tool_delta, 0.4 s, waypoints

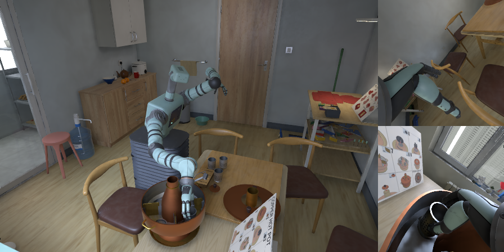R -3 762 759, 18 95 -25, -34 -18 -92, 46, tips 12 9 104, 18 67 105, 3 67 105. L 261 589 1947, 0 100 1, -88 0 47, 81, tips 13 10 103, 18 -89 104, 3 -90 105. Base. Camera 1658, -1 42 91, 100 1 0

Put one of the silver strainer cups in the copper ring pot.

R499499501500500500502t500499500i500501500m500501500 L500500500500501500500 B500500500
